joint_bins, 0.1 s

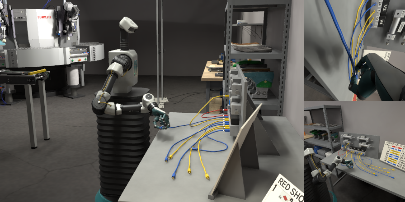R joints -23 42 122 -19 -70 9, 344 -487 68, 0 -79 -62, 100 4 -6, 3, tips 18 34 107, 18 59 108, 7 46 62, -10 43 55, -22 43 50. Torso joints 373. Base. Camera 667 -2248 651, -20 95 -22, 98 20 -1

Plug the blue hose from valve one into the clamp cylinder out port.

129 129 129 129 127 127 0 128 128 128 128 128 128 128 128 128 128 128 128 128 128 128 128 128 128 128
